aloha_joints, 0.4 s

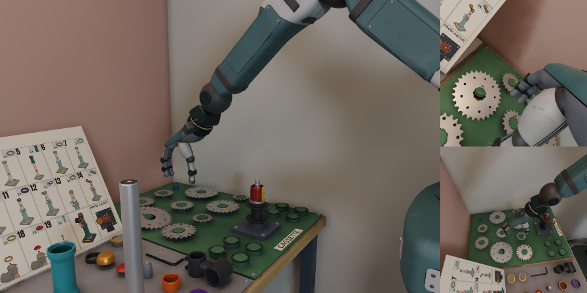R joints 4 39 94 9 -1, 705 -36 141, 1 -1 -100, 100 -6 2, 72, tips 15 2 124, 21 90 126, 4 87 125. Torso joints 646. Base. Camera 83 632 405, 58 -79 -20, -81 -59 -1
[0.078, 0.689, 1.632, 0.160, -0.020, 0.75, 0.015, 0.002, 0.124, 0.021, 0.090, 0.126, 0.004, 0.087, 0.125, 0.646, 0.000, 0.000, 0.000]

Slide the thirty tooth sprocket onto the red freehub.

[0.021, 0.826, 1.325, 0.330, -0.024, 0.83, 0.015, -0.007, 0.124, 0.021, 0.100, 0.126, 0.004, 0.101, 0.125, 0.646, 0.000, 0.000, 0.000]
